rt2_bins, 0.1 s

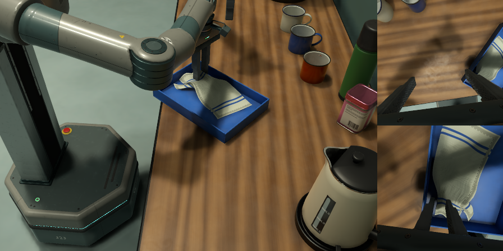R 581 -27 826, 0 0 -100, -63 -78 0, 28. L 665 129 996, 0 0 -100, 0 -100 0, 128. Camera 633 -1077 1624, -6 71 -70, 100 8 0

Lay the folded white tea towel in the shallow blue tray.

0 128 127 134 128 128 128 198 128 128 128 128 128 128 0
